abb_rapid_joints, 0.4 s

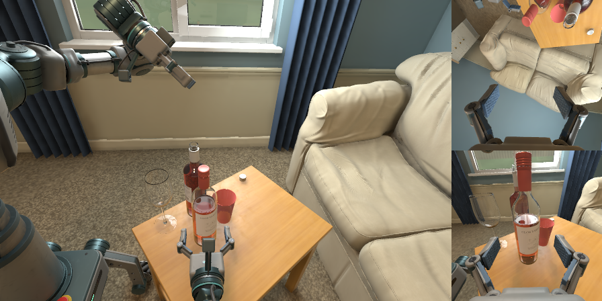R joints 62 38 -75 83 -26 45 -106, 522 -15 657, 0 99 -13, 100 0 0, 96. L joints 89 52 -41 138 66 -92 -99, 497 162 974, 72 -30 -63, 4 92 -39, 96. Torso joints 161. Camera 518 -371 1174, 10 80 -59, 99 -10 4
T_ROB_R: MoveAbsJ [61.9,38.5,-75.0,83.0,-25.8,45.2,-106.1], vmax, fine, tool0;
T_ROB_R: g_MoveTo 96.0;
T_ROB_L: MoveAbsJ [88.5,52.2,-41.2,138.3,66.5,-92.5,-98.6], vmax, fine, tool0;
T_ROB_L: g_MoveTo 96.0;
Set_torso [161.5];

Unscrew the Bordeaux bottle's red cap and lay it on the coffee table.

T_ROB_R: MoveAbsJ [61.6,37.9,-75.1,82.5,-26.0,44.8,-106.4], vmax, fine, tool0;
T_ROB_L: MoveAbsJ [88.5,52.2,-41.2,138.3,66.5,-92.4,-98.7], vmax, fine, tool0;
